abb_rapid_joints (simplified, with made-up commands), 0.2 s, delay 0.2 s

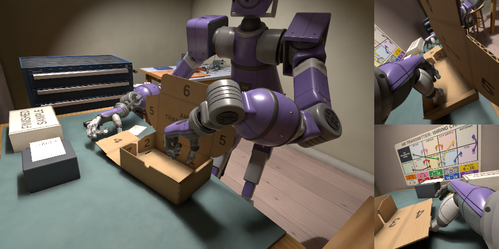R joints 15 40 5 104 70 -22 18, 524 -294 44, 50 62 -61, 87 -37 33, 75, tips 15 2 125, 23 92 125, 6 92 125, -10 40 66. L joints 79 23 -40 82 84 -88 -49, 522 39 105, -7 -8 -99, 1 100 -8, 26, tips 15 -27 124, 24 -68 125, 6 -67 126, -10 -40 66. Torso joints 420. Base. Camera 917 334 419, -74 -53 -41, -60 80 5
T_ROB_R: MoveAbsJ [15.2,39.7,4.7,104.1,69.6,-21.7,17.8], v10, fine, tool0;
T_ROB_R: g_MoveTo 75.2;
T_ROB_R: Set_thumb [14.8,1.7,124.5];
T_ROB_R: Set_index [23.5,91.8,125.4];
T_ROB_R: Set_middle [5.9,92.0,125.1];
T_ROB_R: Set_ring [-9.8,40.1,66.5];
T_ROB_L: MoveAbsJ [78.9,23.2,-40.3,81.8,83.6,-87.9,-48.7], v10, fine, tool0;
T_ROB_L: g_MoveTo 25.8;
T_ROB_L: Set_thumb [14.9,-26.6,124.5];
T_ROB_L: Set_index [23.7,-67.9,125.3];
T_ROB_L: Set_middle [6.3,-66.9,125.6];
T_ROB_L: Set_ring [-10.2,-40.0,65.8];
Set_torso [420.5];
Set_base [0.0,0.0,0.0];

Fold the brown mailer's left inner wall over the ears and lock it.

T_ROB_R: MoveAbsJ [15.5,39.8,4.5,103.7,69.9,-21.7,17.6], v10, fine, tool0;
T_ROB_R: g_MoveTo 75.5;
T_ROB_R: Set_thumb [14.9,2.2,124.5];
T_ROB_R: Set_index [23.4,92.0,125.4];
T_ROB_R: Set_middle [5.9,92.2,125.1];
T_ROB_R: Set_ring [-9.7,40.2,66.1];
T_ROB_L: MoveAbsJ [75.8,18.6,-44.4,73.7,78.5,-82.8,-53.7], v300, fine, tool0;
T_ROB_L: g_MoveTo 25.9;
T_ROB_L: Set_thumb [14.5,-26.5,124.5];
T_ROB_L: Set_index [24.1,-67.3,125.5];
T_ROB_L: Set_middle [6.3,-67.4,125.7];
T_ROB_L: Set_ring [-10.2,-40.0,65.7];
Set_base [-0.1,0.1,0.0];
